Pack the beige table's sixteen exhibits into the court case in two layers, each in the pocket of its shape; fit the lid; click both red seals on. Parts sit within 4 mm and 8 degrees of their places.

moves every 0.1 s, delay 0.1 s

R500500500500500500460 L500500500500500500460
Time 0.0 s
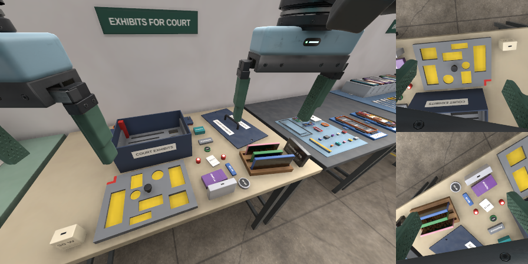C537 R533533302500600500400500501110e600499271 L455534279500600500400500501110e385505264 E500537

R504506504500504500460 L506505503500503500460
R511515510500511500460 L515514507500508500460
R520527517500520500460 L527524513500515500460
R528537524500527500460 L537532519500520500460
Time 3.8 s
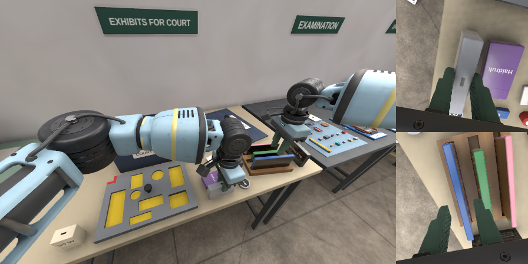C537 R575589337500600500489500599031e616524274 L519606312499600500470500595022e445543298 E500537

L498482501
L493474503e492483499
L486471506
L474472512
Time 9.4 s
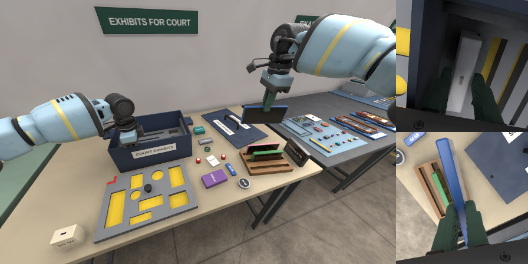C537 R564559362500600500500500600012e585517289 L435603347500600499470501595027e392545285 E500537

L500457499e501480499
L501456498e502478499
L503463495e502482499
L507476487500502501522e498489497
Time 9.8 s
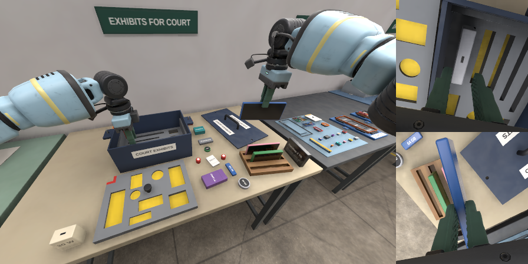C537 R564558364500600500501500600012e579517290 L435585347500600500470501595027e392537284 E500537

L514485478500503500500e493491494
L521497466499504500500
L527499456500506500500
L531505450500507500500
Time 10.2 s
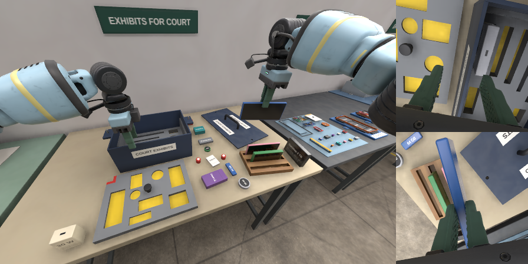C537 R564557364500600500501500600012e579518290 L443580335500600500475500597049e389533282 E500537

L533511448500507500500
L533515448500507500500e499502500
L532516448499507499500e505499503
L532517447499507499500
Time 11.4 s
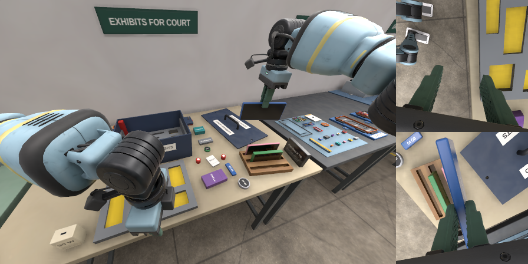C537 R564558364500600500501500600012e579518290 L476594282500600500499500600049e399535289 E500537

hold
hold
hold
hold
B501502501
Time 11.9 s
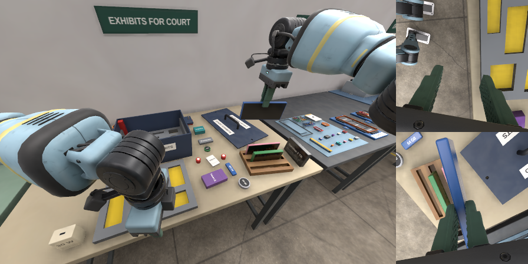C537 R564557364500600500501500600012e579517290 L476594281500600500499500600049e400535289 E500537

B502506504
B503511507
B504515510
B506519512
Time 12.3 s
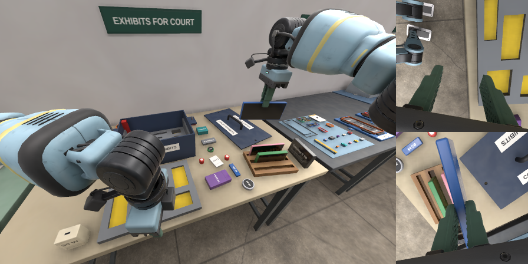C537 R564557364500600500501500600012e580517290 L476594281500600500499500600049e401535289 E500537

B507522514
B507525516
B508529519
B509532520
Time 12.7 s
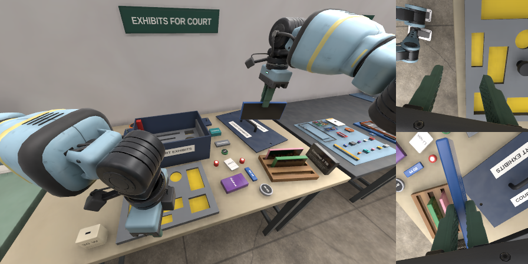C537 R564557364500600500501500600012e581517289 L476594281500600500499500600049e402535289 E500537

B510533521
B510535523
B510537524
B511537524
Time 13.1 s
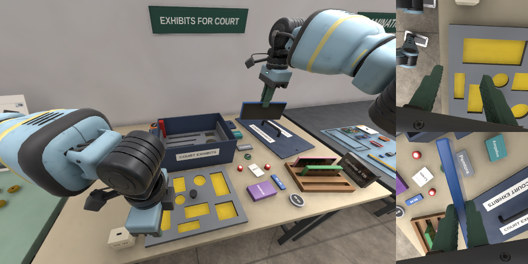C537 R564557364500600500501500600012e582517289 L476594281500600500499500600049e402535289 E500537

B511537524
B511537524
B510536523
B510535522
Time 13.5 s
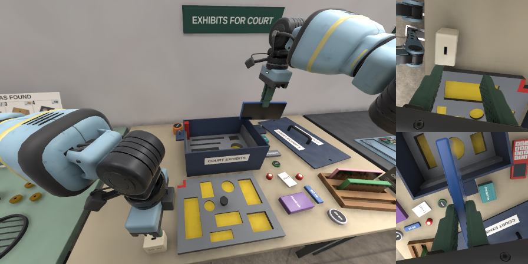C537 R564557364500600500501500600012e582517289 L476594281500600500499500600049e403535289 E500537

B509533521
B509531520
B508528519
B507525517
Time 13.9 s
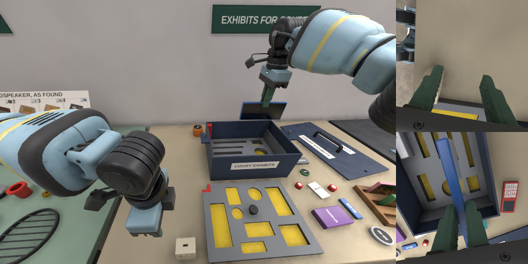C537 R564557364500600500501500600012e582517289 L476594281500600500499500600049e402535289 E500537

B507522514
B506518511
B504514509
B503510507
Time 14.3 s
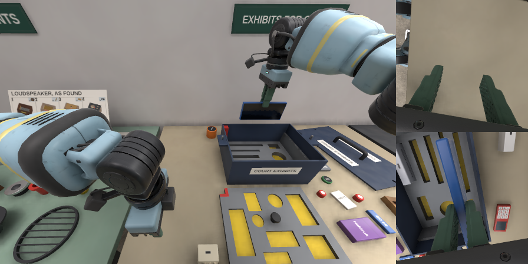C537 R564557364500600500501500600012e581517290 L476594281500600500499500600049e401535288 E500537

B502506504
hold
hold
hold
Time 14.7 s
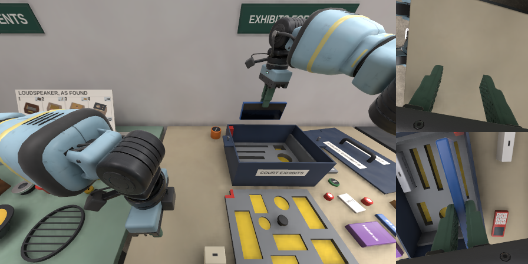C537 R564557364500600500501500600012e579517290 L476594281500600500499500600049e400535288 E500537

hold
hold
hold
hold
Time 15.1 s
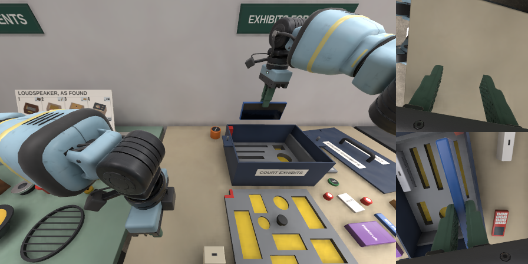C537 R564557364500600500501500600012e580517290 L476594281500600500499500600049e400535288 E500537

hold
E488503
E463510
E435517
E419521
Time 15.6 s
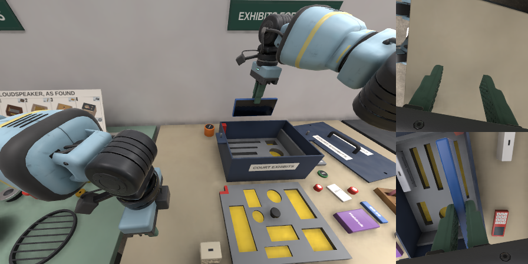C538 R552557369500600500492500600012e574517297 L471593279500600500490500600049e395535280 E495538

E424519
E449513
hold
hold
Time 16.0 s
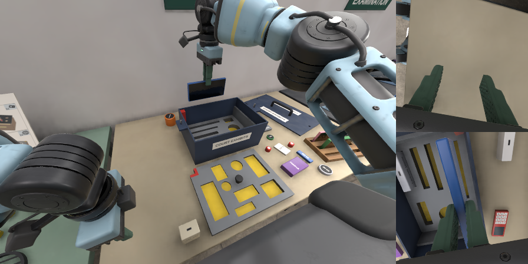C543 R508555379500600500463500593012e550515316 L457592270500600500462500592049e384533248 E478543

hold
hold
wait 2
R499515500499501500500 L498500501
R498532500498501499500 L497501503500501500500
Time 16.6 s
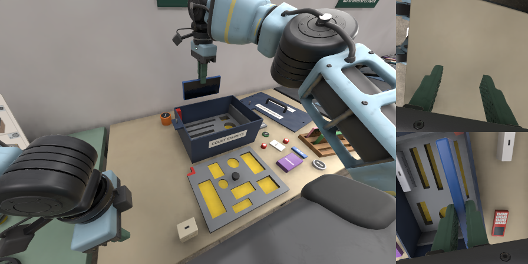C543 R505555379500600500462500592012e548515317 L456592269500600500460500592049e384533246 E477543

R499548500 L497501503
R500555500500501500500
R500551499
R500539500 L501500499
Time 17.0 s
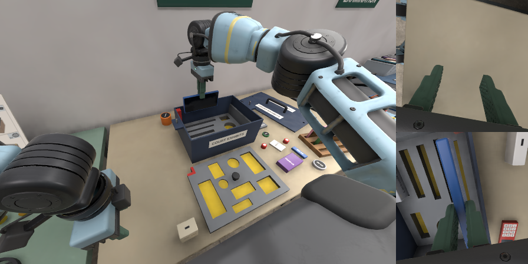C543 R505574379501600498463502593012e553523321 L455592270500600500461500592049e383533245 E477543

R500526500
R500518499
R500509500
hold
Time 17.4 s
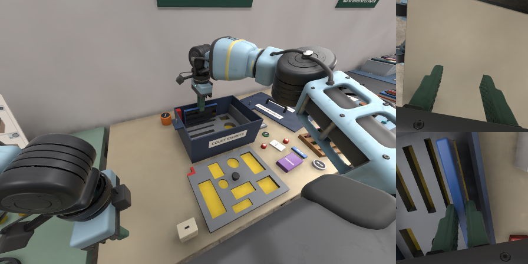C543 R505588379501600499463501593012e555529322 L456592270500600500461500592049e383533245 E477543

hold
hold
hold
R500503500498500502500
R501507500498500503500
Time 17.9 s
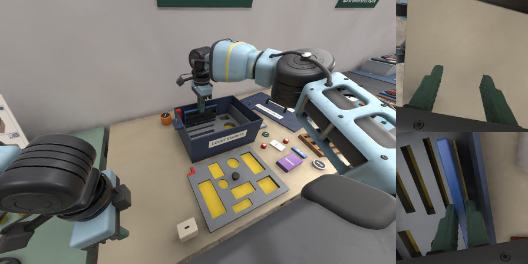C543 R505589379501600499463502593012e555529322 L456592270500600500461500592049e383533245 E477543

R501509500499500502500
R500507499499500501500
R501504500
R503502501500500500500
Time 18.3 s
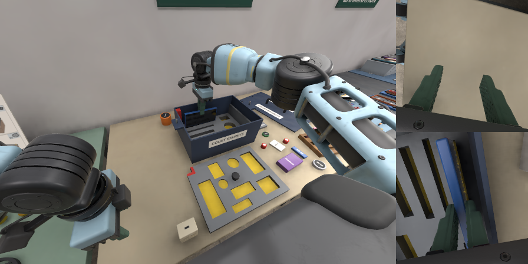C543 R505592379498600496463503593012e556532323 L456592270500600500461500592049e383533245 E477543

R502504500501500498500
R499505499501500497500
R499503499501500497500
hold
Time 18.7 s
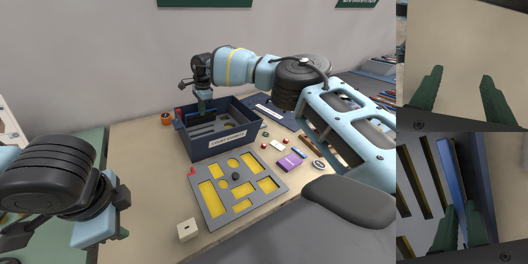C543 R505594379500600498463502593012e555532323 L456592270500600500461500592049e383533245 E477543

hold
hold
hold
R499502499
R499506499
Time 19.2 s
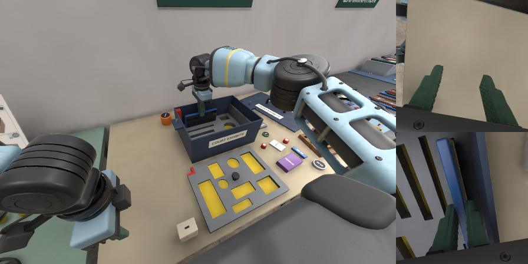C543 R505594379501600498463502593012e555532323 L456592270500600500461500592049e383533245 E477543

R499508499
R500508500
R500506500
R500504500500500500510
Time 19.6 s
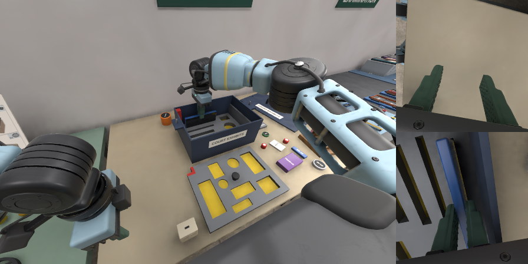C543 R505598379501600498463502593012e555534323 L456592270500600500461500592049e383533245 E477543

R500502500500500500506
hold
hold
hold
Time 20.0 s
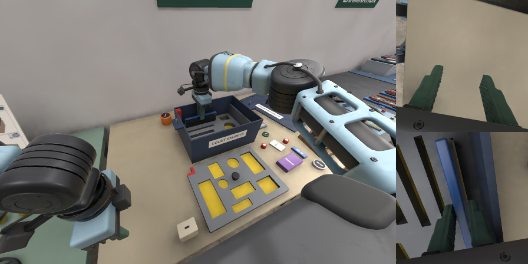C543 R505599379501600498463502593018e555534323 L456592270500600500461500592049e383533245 E477543

hold
R500498499
R500488499
R500475500e500485497
R500463500e497481497
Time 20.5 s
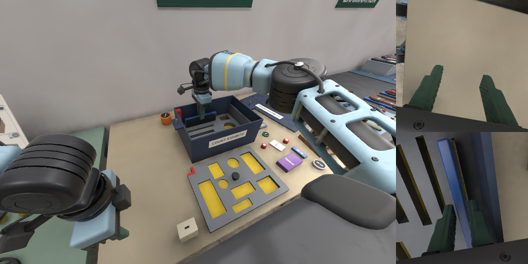C543 R505597379501600498463502593018e555533323 L456592270500600500461500592049e383533245 E477543

R502457500e497479496
R508463499
R516476498500501500509
R531486496
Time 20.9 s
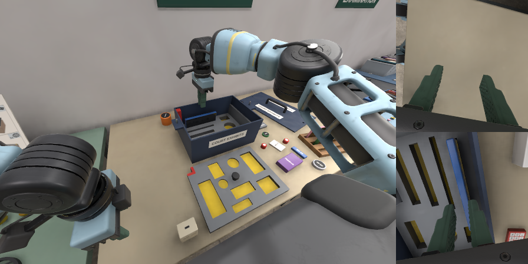C543 R506580379501600498463502593018e556525322 L456592270500600500461500592049e383533245 E477543

R545492494500502500500
R556494492500503500500
R561495490
R563495490499502500500
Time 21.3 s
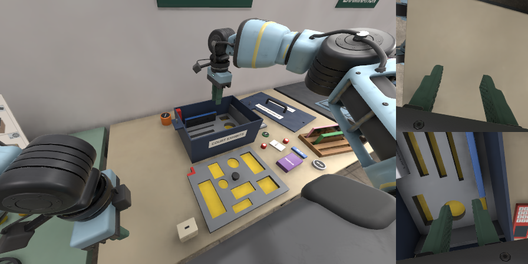C543 R524575376501600498466502594027e575521320 L456592270500600500461500592049e383533245 E477543

R563495491499503500500
R563496492500503500500e548501480
R563498493500502500500
R563502493500502500500
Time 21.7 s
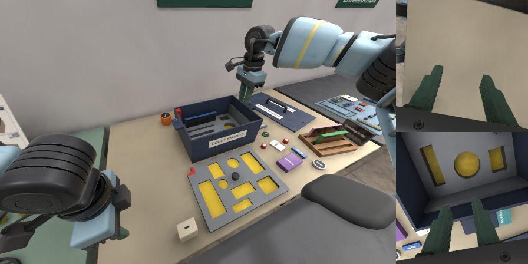C543 R552573372500600498469502595027e599521312 L456592270500600500461500592049e383533245 E477543

R564507493500503500500
R563510493500503499500
R563511493500502499500
R562511493500502500500
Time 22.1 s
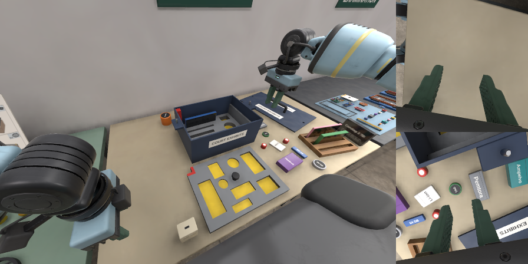C543 R580576368500600499473501596027e617527302 L456592270500600500461500592049e383533245 E477543

R562511493500503500500
R562511493500503500500
R563511493500502499500
R563512493500502499500
